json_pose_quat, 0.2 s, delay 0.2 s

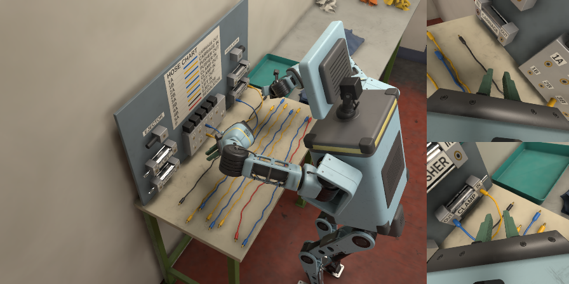R 575 -347 134, 60 -49 -64, -67 -74 -6, 24. L 595 185 126, 60 45 -66, 66 -75 8, 22. Base. Camera -133 1167 1489, 40 -56 -72, -85 -53 -6
{"right": {"position": [0.575, -0.347, 0.134], "rotation": [0.128, 0.840, -0.334, 0.408], "gripper": 0.024}, "left": {"position": [0.595, 0.185, 0.126], "rotation": [0.109, -0.846, -0.338, -0.397], "gripper": 0.022}, "base": [0.000, 0.000, 0.000]}

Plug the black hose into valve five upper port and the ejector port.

{"right": {"position": [0.571, -0.378, 0.130], "rotation": [0.183, 0.776, -0.462, 0.387]}, "left": {"position": [0.597, 0.249, 0.099], "rotation": [0.180, -0.787, -0.457, -0.373]}}
